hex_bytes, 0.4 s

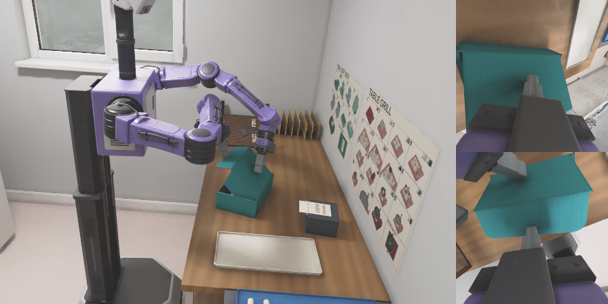R 27 649 1334, 34 94 1, -32 13 -94, 0. L 161 695 1300, -17 88 -43, -33 -47 -82, 0. Base. Camera 835, 3 43 90, 100 -6 0

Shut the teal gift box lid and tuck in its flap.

8158249707F69257DDFFF800800800800800800FFF800800800
